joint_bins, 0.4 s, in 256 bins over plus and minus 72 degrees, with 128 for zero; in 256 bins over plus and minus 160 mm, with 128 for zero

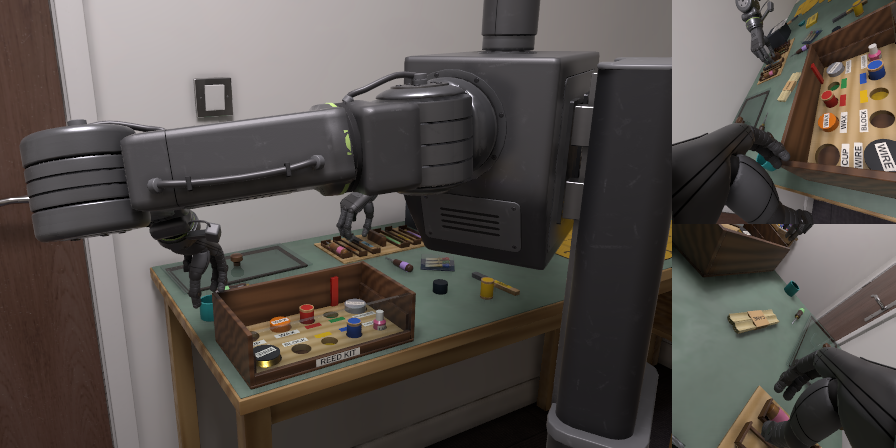R joints 75 76 -102 87 126 -42 -76, 476 -390 61, 6 -4 -100, 46 89 -1, 30, tips 12 18 105, 20 61 105, 6 61 105, -8 34 55, -18 33 50. L joints 85 52 -105 109 95 -41 -24, 464 119 114, -1 4 -100, -26 97 4, 53, tips 13 -6 104, 20 -72 105, 6 -72 105, -8 -33 56, -18 -33 49. Torso joints 768. Base. Camera -148 740 500, 49 -82 -31, -86 -51 0

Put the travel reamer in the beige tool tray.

120 153 127 158 120 137 129 93 128 128 128 128 128 128 128 128 128 128 128 128 128 128 128 128 128 128 127 128 128 127 166 128 128 128 128 128 128 128 128 128 128 128 128 128 128 128 128 128 128 128
